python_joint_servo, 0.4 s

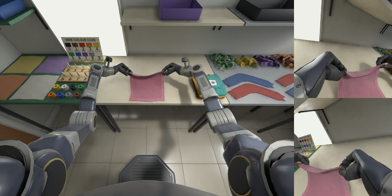R joints 23 52 -39 42 86 -50 -2, 702 -116 878, 0 82 -57, 100 0 0, 0, tips 14 39 124, 20 54 125, 4 54 125, -13 49 122, -28 51 109. L joints 16 50 -15 42 69 -58 -4, 701 119 878, -1 -82 -57, -100 1 0, 0, tips 8 -40 124, 18 -48 125, 3 -52 127, -13 -47 122, -28 -48 109. Torso joints 556. Base. Head 0 55. Camera 108 0 1406, 57 0 -82, 0 -100 0
right.servo_j([0.407, 0.912, -0.672, 0.734, 1.503, -0.877, -0.033])
right.gripper.move(0.000)
right.move_thumb(0.014, 0.039, 0.124)
right.move_index(0.020, 0.054, 0.125)
right.move_middle(0.004, 0.054, 0.125)
right.move_ring(-0.013, 0.049, 0.122)
right.move_little(-0.028, 0.051, 0.109)
left.servo_j([0.273, 0.865, -0.270, 0.726, 1.206, -1.009, -0.073])
left.gripper.move(0.000)
left.move_thumb(0.008, -0.040, 0.124)
left.move_index(0.018, -0.048, 0.125)
left.move_middle(0.003, -0.052, 0.127)
left.move_ring(-0.013, -0.047, 0.122)
left.move_little(-0.028, -0.048, 0.109)
torso.move(0.556)
base.move(0.000, 0.000, 0.000)
head.move(0.002, 0.958)

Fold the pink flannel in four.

right.servo_j([0.371, 0.941, -0.649, 0.656, 1.529, -0.868, -0.082])
right.move_thumb(0.017, 0.058, 0.116)
right.move_index(0.020, 0.043, 0.121)
right.move_middle(0.004, 0.049, 0.123)
right.move_little(-0.028, 0.052, 0.109)
left.servo_j([0.254, 0.901, -0.257, 0.646, 1.224, -0.988, -0.115])
left.move_thumb(0.017, -0.064, 0.115)
left.move_index(0.019, -0.036, 0.120)
left.move_middle(0.005, -0.042, 0.122)
left.move_ring(-0.012, -0.047, 0.121)
